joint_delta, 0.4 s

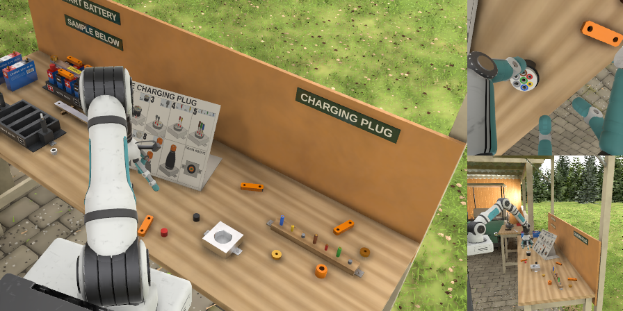R joints -29 52 84 0 44 -120, 593 299 121, -1 0 -100, -86 51 0, 77, tips 0 -49 147, 112 -37 129, 27 37 147, -27 37 147, -112 -37 129. Torso joints 831. Base. Camera -404 -348 1207, 73 22 -65, 33 -94 5

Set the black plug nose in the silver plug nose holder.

R490590389502514430499t500503500i501500500m500501500r500501500l499500500
